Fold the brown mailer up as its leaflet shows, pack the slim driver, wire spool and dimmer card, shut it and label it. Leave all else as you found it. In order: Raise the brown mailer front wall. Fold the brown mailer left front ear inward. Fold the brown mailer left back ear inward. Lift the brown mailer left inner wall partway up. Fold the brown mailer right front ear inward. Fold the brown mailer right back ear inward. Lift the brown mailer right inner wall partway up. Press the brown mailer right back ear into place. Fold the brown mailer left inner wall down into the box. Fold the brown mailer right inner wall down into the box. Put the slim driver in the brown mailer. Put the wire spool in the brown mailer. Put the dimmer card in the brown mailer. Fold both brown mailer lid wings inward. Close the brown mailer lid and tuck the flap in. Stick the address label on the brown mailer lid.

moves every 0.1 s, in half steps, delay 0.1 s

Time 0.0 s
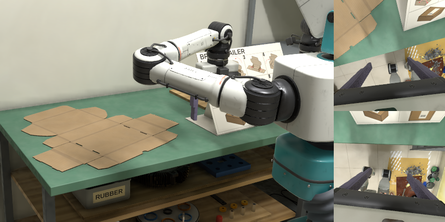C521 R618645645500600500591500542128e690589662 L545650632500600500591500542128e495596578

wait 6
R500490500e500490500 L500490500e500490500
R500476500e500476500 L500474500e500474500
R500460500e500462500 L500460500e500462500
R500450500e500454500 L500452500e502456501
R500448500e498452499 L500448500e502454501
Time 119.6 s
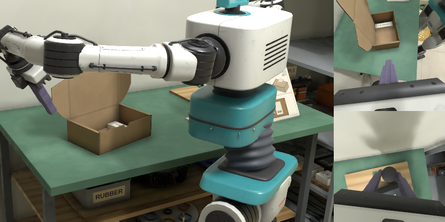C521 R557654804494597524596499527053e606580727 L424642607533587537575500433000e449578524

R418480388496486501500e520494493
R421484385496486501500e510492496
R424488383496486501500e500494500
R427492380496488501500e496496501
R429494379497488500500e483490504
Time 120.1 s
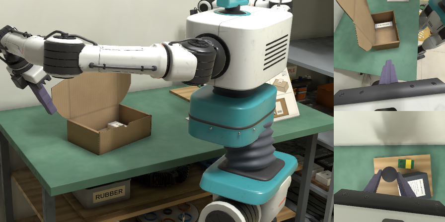C521 R535648773491597521592500539053e609578726 L424642607533587537575500433000e449578525

R429496376497488500500e474484507
R429496376497488503500e464478507
R432498376496488501500e453480509
R432500376497488500500e437478510
R434502375498488501500e429472506
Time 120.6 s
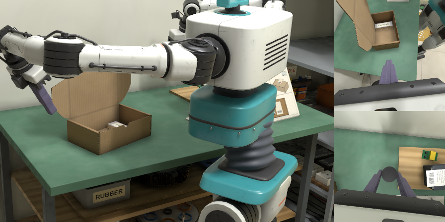C521 R517647740489597520587500549053e597573729 L424642607533587537575500433000e449578524

R434500375498488501500e420472503
R434500375498490501500e408470498
R435502376498490501500e399472490
R433502378498488501500e394474481
R433502378498488501500e386476469
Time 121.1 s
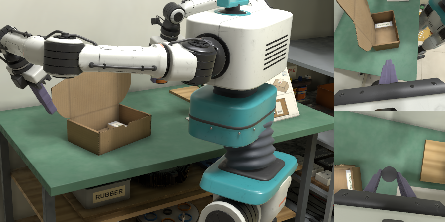C521 R499647706486597519582500558053e570565726 L424642607533587537575500433000e449578524

R432502379500490503500e385480459
R433504381500490503500e386488448
R433506381500488503500e387496437
R432506379501488502500e393500429
R430508380501488502500e399506421
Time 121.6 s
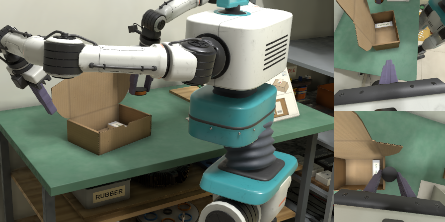C521 R480649673483597519575500566053e538561710 L424642607533587537575500433000e449578524

R430510383500488503500e408510413
R427514389501488504500e418518409
R431520396503490503500e429524406
R441532416501490502500e446528420
R453538440500492503500
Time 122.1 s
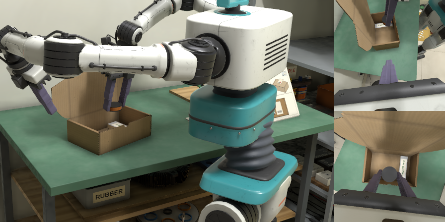C521 R462653642481596519568499573053e516567685 L424642607533587537575500433000e449578524

R472526471
hold
hold
hold
hold
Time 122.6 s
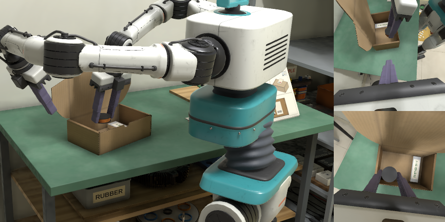C521 R457658636480596518567500575053e514570681 L424642607533587537575500433000e449578524

hold
R500528503
R500556503
R498566501
R497560503501498502500
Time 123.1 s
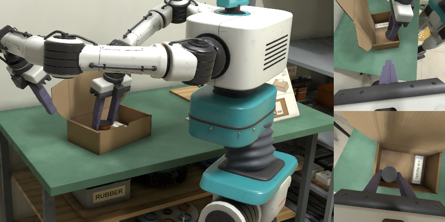C521 R457668637480596518567500575053e513576681 L424642607533587537575500433000e449578524

R498552501e494522490
R498542501e495520491
R497534503e497522497
R498528501e499520498
R500516503e498506494
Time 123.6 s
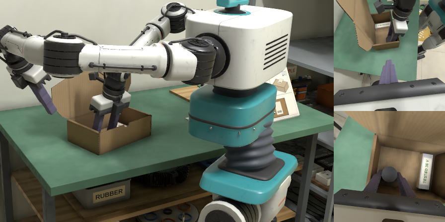C521 R456679637479596518566500575053e512582679 L424642607533587537575500433000e449578524

Re500500500
R500498500500500500505
hold
hold
hold
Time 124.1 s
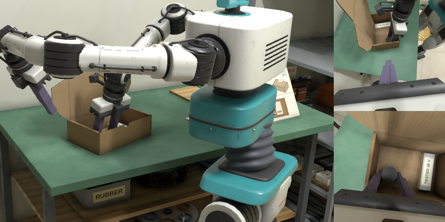C521 R456680638479596519566500575053e512582679 L424642607533587537575500433000e449578524

hold
R500498500500500500510
R500492500500500500509
R500458500
R500424500
R500408500
R505410506502502499500e513446512
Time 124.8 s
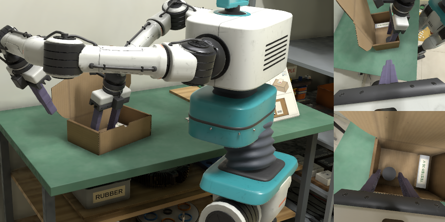C521 R456668638479596518566500575062e513575681 L424642607533587537575500433000e449578524

R536428535500514500500e527444537
R568448566500524500500e545450567
R583462592498532501500e559460583
R585474607498536501500e571468587
R580480613499538498500e577474582
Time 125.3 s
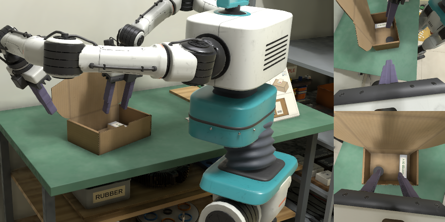C521 R470652653481596522579502561062e527562699 L424642607533587537575500433000e449578524

R577482616499540498500
R573482620499540498500
R570484622500540497500
R566484625500540497500e598494555
R565484626502540499500e599496547
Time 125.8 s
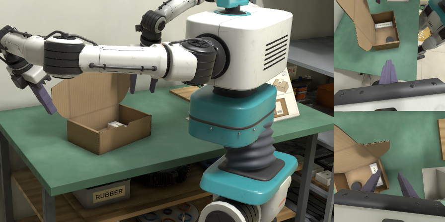C521 R490646685490596526596503529062e552559719 L424642607533587537575500433000e449578524

R562484626502540499500e598506539
R559486626500542497500e591512532
R559488626500542497500e585516524
R559488626502540499500e578516517
R558490627502540499500e569518512
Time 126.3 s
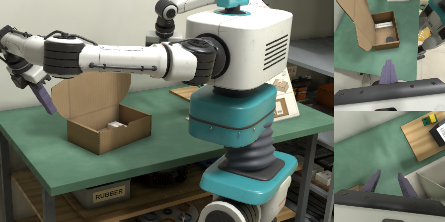C521 R506642720500596527600502491062e578563727 L424642607533587537575500433000e449578524

R558492627502540499500e553516507
R559494626503542497500
R561496625503542497500
R564502625503540497500
R565506624503540497500
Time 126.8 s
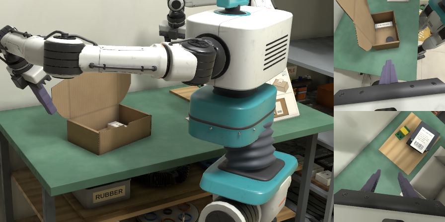C521 R523640754511596524589501454062e590568728 L424642607533587537575500433000e449578524

R568512621503542497500
R571518618503540497500
R574526613504538499500
R578534607506538498500
R577544597506536498500
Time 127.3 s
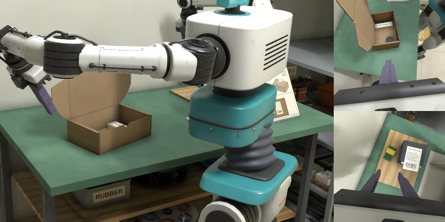C521 R542645786521596519565500424062e588573730 L424642607533587537575500433000e449578524

R574554584505532496500
R559562562504522499500
R538560538504514499500
R519538518
hold
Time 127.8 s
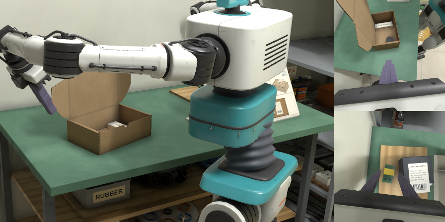C521 R558660802527595515546501411062e579582730 L424642607533587537575500433000e449578524

R500500503
R501500502
hold
hold
R497530497500502500500
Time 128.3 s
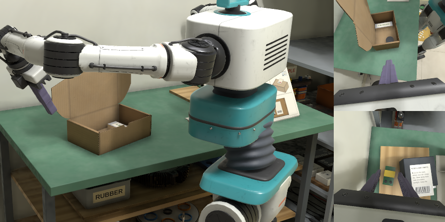C521 R558660803527595516546501411062e580582730 L424642607533587537575500433000e449578524

R498558494500504497500e476522500
R497562497500504497500
R497550500
R500544500
R500536500
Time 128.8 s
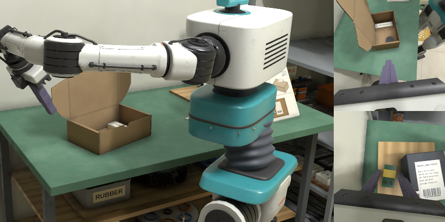C521 R558674802529595515544501410062e574590729 L424642607533587537575500433000e449578524

R499522498
hold
hold
hold
R501500502500500500484
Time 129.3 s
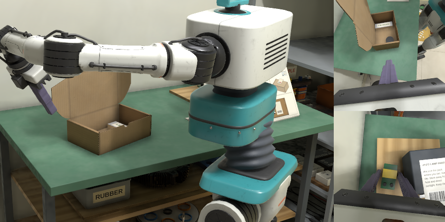C521 R558678802529595515544501410062e573591729 L424642607533587537575500433000e449578524

hold
hold
hold
hold
hold
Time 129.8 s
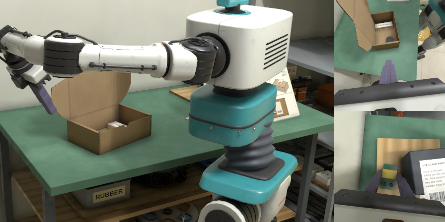C521 R558678802529595515544501410050e573591729 L424642607533587537575500433000e449578524

hold
R499500498500500500495
R499494498
R500482500
R501464502
R500448500
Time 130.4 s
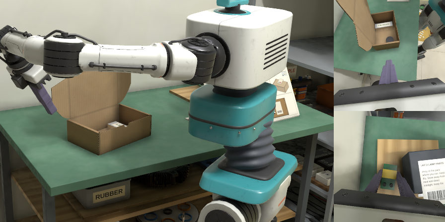C521 R558674802529595515544501410049e575589730 L424642607533587537575500433000e449578524

R500434500
R500426500
R485426486499496498500e516458500
R457430463499488498500e516450500
R432438437497478497500e523458496
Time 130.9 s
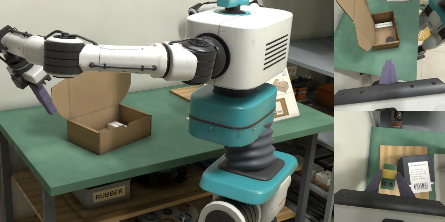C521 R553655799528595517548501412049e581577730 L424642607533587537575500433000e449578524

R418450412497468497500e524468497
R415462396497462497500e520470496
R417472387496458498500e510474496
R421480378495456497500
R427488373495454497500
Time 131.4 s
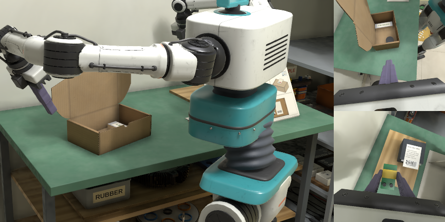C521 R531644770523594525576498436049e586570729 L424642607533587537575500433000e449578525

R430494370494452500500
R435498368494452500500e480482496
R438504365494452500500
R437508364494450500500
R439510363494450500500
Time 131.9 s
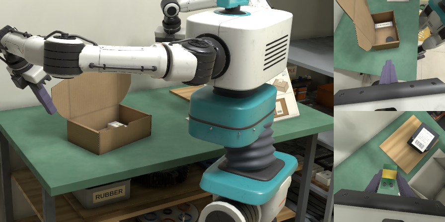C521 R514644734511595531597496477049e579566728 L424642607533587537575500433000e449578524

R439512362496450501500e433482487
R437516364496448501500e422482480
R434516364496448501500e415488476
R430516365496450501500e405494466
R426516366497450503500e399496458
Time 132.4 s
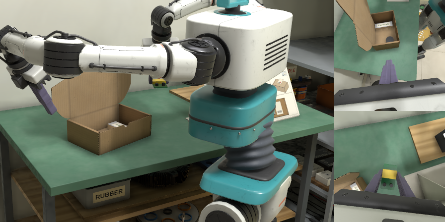C521 R497647698496595531597497524049e557562722 L424642607533587537575500433000e449578524

R418518370497450503500e400502449
R411518373497450503500e401510441
R403518380498452504500e405516434
R399520387498456504500e413522430
R404528406498462504500e427524431
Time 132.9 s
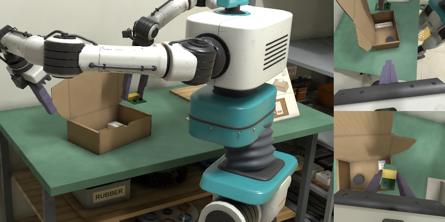C521 R473651665481595526577498564049e530565704 L424642607533587537575500433000e449578524

R417536429498470504500
R443534456498482504500
R474518480497492503500
hold
hold
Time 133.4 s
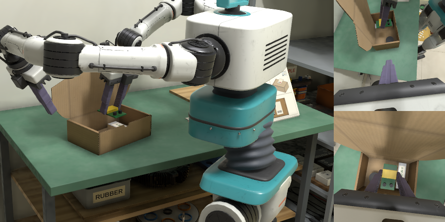C521 R461657655476595522567500575049e522569696 L424642607533587537575500433000e449578524

hold
hold
hold
R499502498
hold
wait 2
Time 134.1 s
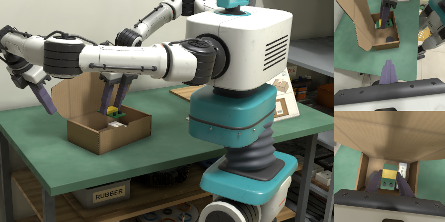C521 R461658655476595521567500575049e522570696 L424642607533587537575500433000e449578524

R500528500
R500556500
R498566501
R498562501e489530491
R500552500
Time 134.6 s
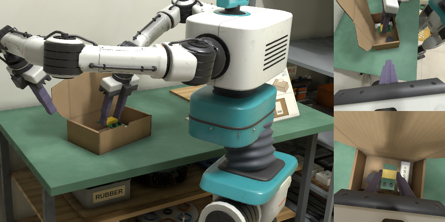C521 R460671655476595522567500574049e520577694 L424642607533587537575500433000e449578524

R498542501
R497534503
R497528503
R498516501
hold
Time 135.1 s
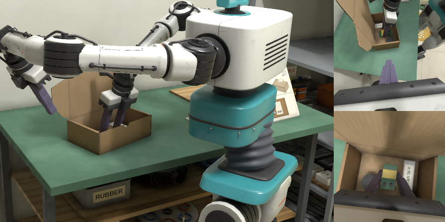C521 R460680655476595521567500575049e519583693 L424642607533587537575500433000e449578524

hold
hold
R500498500502500499500
hold
R500500500500500500510 L500488506497500503500
R500500500500500500509 L500470516491500508500
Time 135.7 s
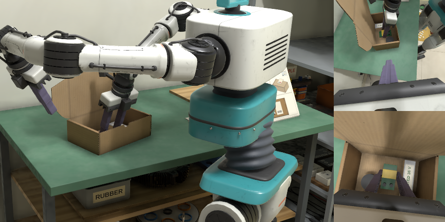C521 R460680655476595522567499575049e518583693 L424642607533587537575499434000e449577525

R500482500496500495500 L501444531485500516500
R500452500489500488500 L503418546477500523500
R500422503483500480500 L502402551470500526500e498422584
R503400503476498473500 L500398555468500528500e509414598
R516400515475494474500 L502402560471500525500e517422607
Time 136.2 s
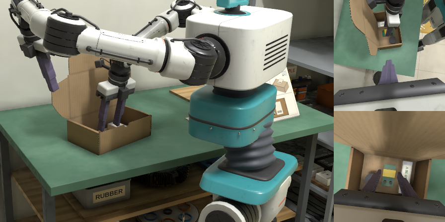C521 R460667655487598513566499575058e521577697 L424622618516597518575500434000e449561543

R540418537480486480500 L507410563474500522500e526434612
R560446557488480489500 L518430575480500517500e532452613
R569470567495478497500 L531460587489500512500e531472608
R573484572499476498500 L537484595e530488601
R573488572500476500500 L539494596498500501500
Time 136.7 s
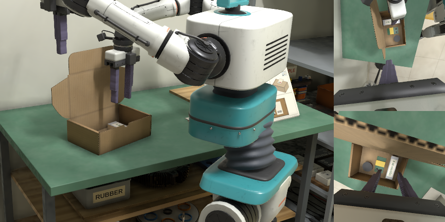C521 R473650669498600499553502584058e538571713 L429603638500600500575500434000e457549572

R576488572498476501500 L540500595
R576486572498474501500e596496549 L543502595
R567486571498468501500e588498537 L533512577
R555486566501458502500e582504530 L518526545
R535488549501462502500e554504516 L506528519
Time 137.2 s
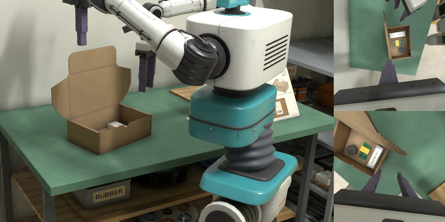C521 R493646688496600496528505596058e564572726 L439605662500600499575499434000e467554595

R514494522
L497504500
hold
L500500500
R498498504500492500509 L503500497
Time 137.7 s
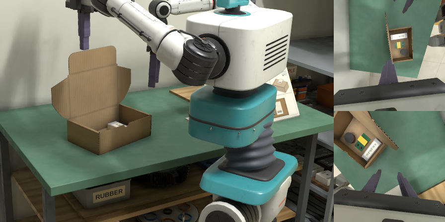C521 R496645693496600496516505599058e567572727 L439608663500600500575500434000e467555595

R498496510501478502500 L506504495
R495492518501462502500 L518508484
R490488525503446503500 L536508468
R487488527501436504500 L550512457e470474428
R487488530502432506500 L553516454e475476432
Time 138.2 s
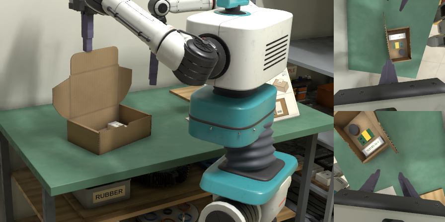C521 R494643697495600496481504598067e568573727 L445608658499600500575501434000e461551584

R485486532502432506500 L551528455e479488442
R484486530504432505500 L550544457
R465488520503442503500 L541560465
R436488505501460502500 L526576478
R435490498501478502500 L511582491
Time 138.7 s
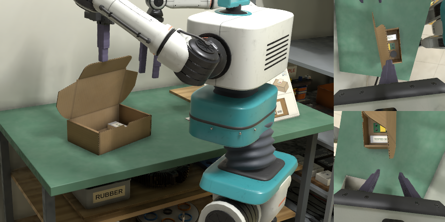C521 R487639704494600494430500571067e562573726 L458617647499600500575501434000e456551571

R466494498501490502500e474490488 L503574497e489524499
L495566504
L486558512
L485524513
L497466500
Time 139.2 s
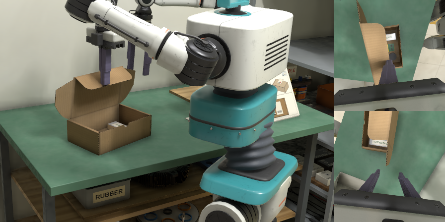C521 R481638703494600494425500566067e558572725 L457634647500600500575500434000e454557573

L495426486e509464479
L473418475e508464472
L451432468
L440450462
L437468449
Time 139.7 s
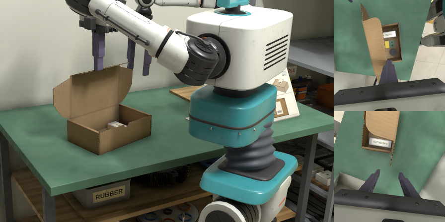C521 R481638703494600494425500566067e558572725 L450616642500600500575500434000e455551566

L438486438e490500445
L451498447
L478500474
hold
hold
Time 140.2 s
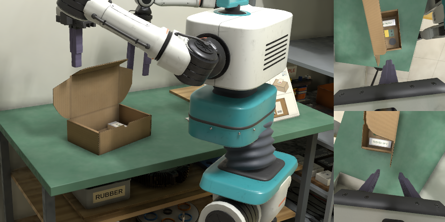C521 R481638703494600494425500566067e558572725 L438613630500600500575500434000e453551557

hold
L485514495502500499540
L468528491503500497540
L450546485505500496540
L436558481505500496540
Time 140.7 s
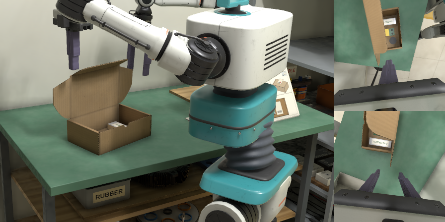C521 R481638703494600494425500566067e558572725 L434617629502600501575500434019e451555555

L429562477505500496538
L430564481507500496500e486536493
L442566500506500498500
L456560520504500499500
L475536520
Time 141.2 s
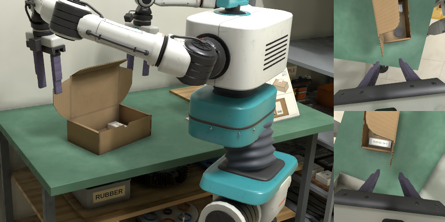C521 R481638703494600494425500566067e558572725 L416635626506600506575500434068e447566557

L491512508
hold
hold
R481500511 L488498516
R463500522 L475498535
